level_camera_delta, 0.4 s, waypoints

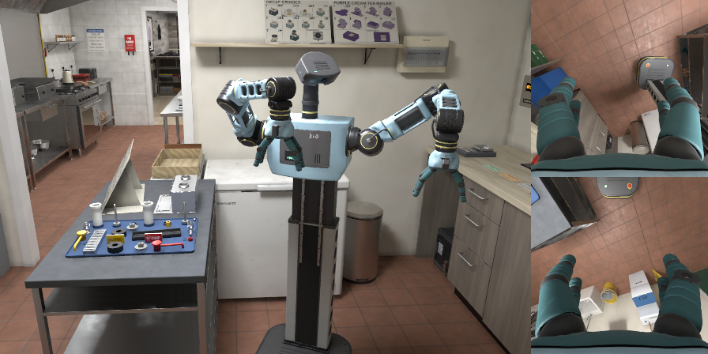R 44 368 1262, 0 100 0, 94 0 -33, 112, tips 19 -66 131, 19 66 131, -19 66 131, -19 -66 131. L 526 452 1237, 0 100 0, -94 0 33, 112, tips 19 66 131, 19 -66 131, -19 -66 131, -19 66 131. Base. Camera 820, 0 31 95, 100 -1 0

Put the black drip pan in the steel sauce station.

R476514518500522500485t500512500i500488500m500488500r500512500 L500501498500500500500 B500500500
